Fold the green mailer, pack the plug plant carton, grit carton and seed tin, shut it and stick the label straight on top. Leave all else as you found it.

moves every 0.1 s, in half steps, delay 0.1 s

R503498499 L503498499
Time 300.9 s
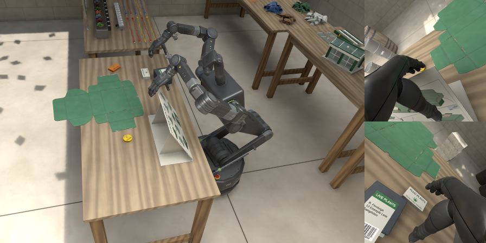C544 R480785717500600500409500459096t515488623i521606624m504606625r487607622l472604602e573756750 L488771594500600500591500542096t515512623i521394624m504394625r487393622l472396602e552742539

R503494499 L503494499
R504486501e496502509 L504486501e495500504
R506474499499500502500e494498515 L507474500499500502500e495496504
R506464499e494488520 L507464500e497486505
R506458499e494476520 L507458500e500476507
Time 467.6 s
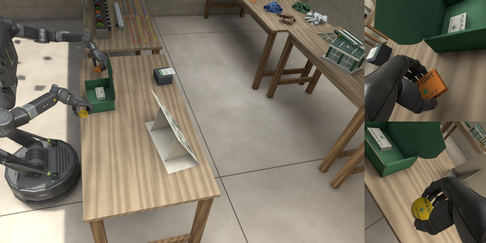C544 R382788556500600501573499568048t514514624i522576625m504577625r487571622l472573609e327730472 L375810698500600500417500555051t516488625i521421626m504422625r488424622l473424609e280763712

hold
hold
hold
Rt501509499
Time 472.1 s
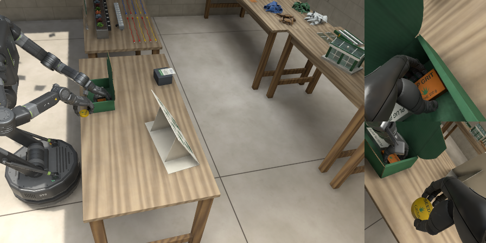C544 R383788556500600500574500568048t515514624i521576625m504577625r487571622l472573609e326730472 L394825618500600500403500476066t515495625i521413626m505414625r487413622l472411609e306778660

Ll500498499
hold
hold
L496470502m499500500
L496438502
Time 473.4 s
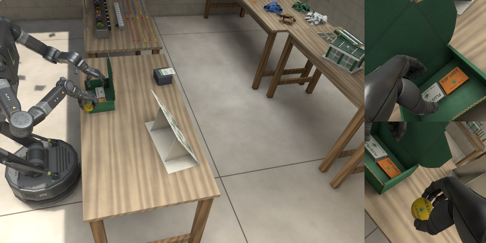C544 R387792578500600500583500556048t515514624i521576625m504577625r487571622l472573609e342751492 L380795633501600500401501485069t515496624i521412625m504412626r487411621l473413610e299776683

R516514603500520500500 L432490599501512503500
R516514603501520498500 L434488600502512501500
R514516607499520497500 L434488603500514500500
R514516607498520499500e531530616 L433488604500514500500
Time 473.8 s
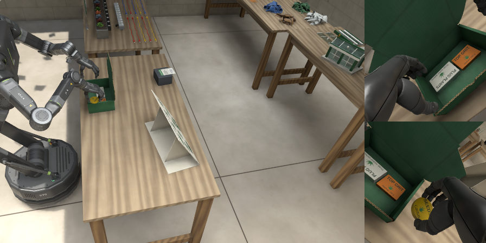C544 R390795599500600500590500544048t515514624i521576625m504577625r487571622l472573609e350761515 L367793653501600500400501494069t515496624i521412625m504412626r487411621l473413610e282774700

R514514607500520500500e526520617 L432488602500512500500
R513512597501520498500e517512609 L434488600500512500500
R507508561t501509499 L434490600499512502500
R502502521 L435488598501512503500
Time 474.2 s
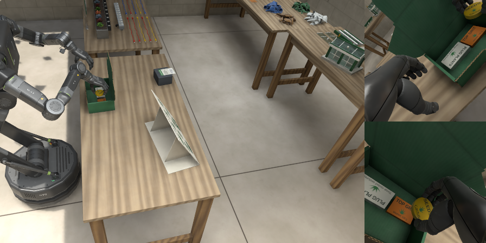C544 R393799620500600500595500531048t515514624i521576625m504577625r487571622l472573609e354764536 L353791674501600500400501503069t515496624i521412625m504412626r487411621l473413610e261763716

L434488595502514501500
R499496494 L439486589500512500500
L460490558500508500500
hold
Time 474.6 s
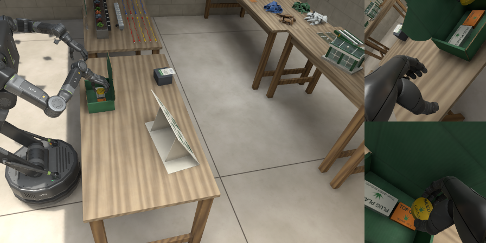C544 R393799621500600500595500531048t515514624i521576625m504577625r487571622l472573609e354764536 L340789693501600500401501512069t515496624i521412625m504412626r487411621l473413610e242746725

L500500500
hold
hold
hold
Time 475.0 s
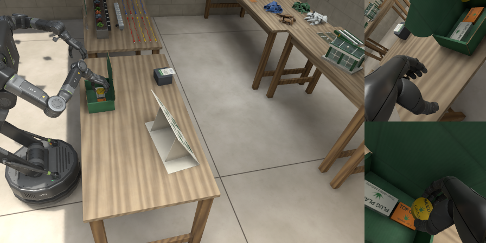C544 R393799621500600500595500531048t515514624i521576625m504577625r487571622l472573609e354764536 L340789695500600500401500513069t515496624i521412625m504412626r487411621l473413610e242745725

hold
L498496496
hold
hold
L499498497
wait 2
R501536496500502500500
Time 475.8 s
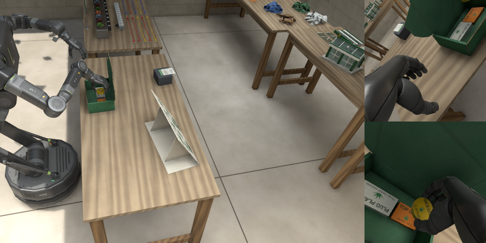C544 R393799621500600500595500531048t515514624i521576625m504577625r487571622l472573609e354764536 L339789694500600500401500513069t515496624i521412625m504412626r487411621l473413610e242745725

R500576493
R498598492
R499590494500500500500
R499566497
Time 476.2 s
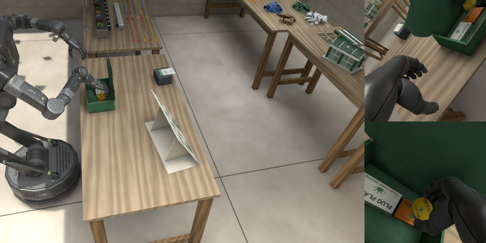C544 R393814620500600500595500530048t515514624i521576625m504577625r487571622l472573609e349770536 L339789694500600500401500513069t515496624i521412625m504412626r487411621l473413610e242745725

R498536499t501507500i500496500m500498500
R498512499t500502500i500499500m500499500
R498502499t500499500i500501500m500501500r500501500l500501500
Rt500499500i500501500m500501500r500502500l500502500
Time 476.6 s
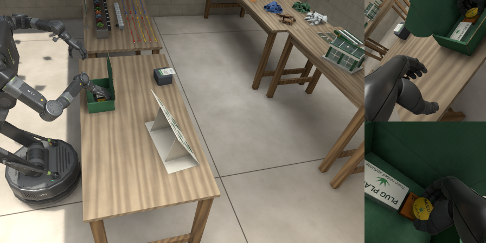C544 R393821620500600500595500530049t515513624i521577625m504578625r487571622l472573609e347772536 L339789694500600500401500513069t515496624i521412625m504412626r487411621l473413610e242745725

Rt500498500i500502500m500502500r500503500l500503500
Rt500498500i500502500m500503500r500503500l500503500
Rt500495500i500506500m500506500r500507500l500507500
Rt500493500i500509500m500509500r500513500l501513500
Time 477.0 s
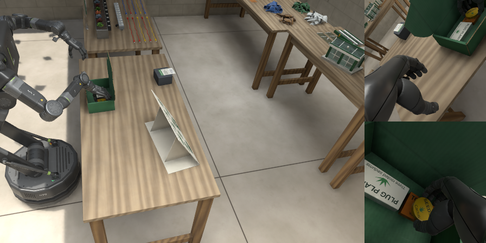C544 R393821620500600500595500530055t515511624i521580625m504581625r487575622l472577609e347772536 L339789694500600500401500513069t515496624i521412625m504412626r487411621l473413610e242745725

Ri500508500r500513500l501511500
Rr500510500
Rl500501500
Rl499502500
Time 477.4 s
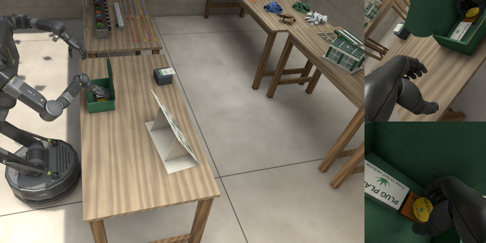C544 R393821620500600500595500530068t515505624i521588625m504588625r487589622l473589609e347772536 L339789694500600500401500513069t515496624i521412625m504412626r487411621l473413610e242745725

hold
hold
R499470497e512486496 L530500499487494498500t500495500i500505500m500505500r501505500l499501500
R499440497 L562502502472488498500t500490500l499501500
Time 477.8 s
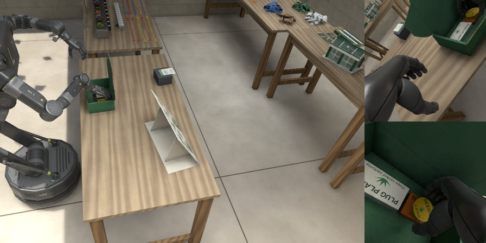C544 R393819620500600500595500530068t515505624i521588625m504588625r487589622l473589609e348771536 L341789694501600497401501512068t515495624i521412625m504412626r487411621l473413610e243747725

R501422498 L581504502463484497500t500495500i500505500m500505500r500505500l499501499
R498426499499498502500r500499500 L581506502465484498500t500496500i500505500m500505500r500505500l499498499
R487434494499486502500t500505500i499497500m500499500 L579506501466484496500t500500499i500501500m500501500r500505500l499499498
R474444489498472503500t500502500i500499500 L577504502466486496500t500495500i500503500m500501500l499501498
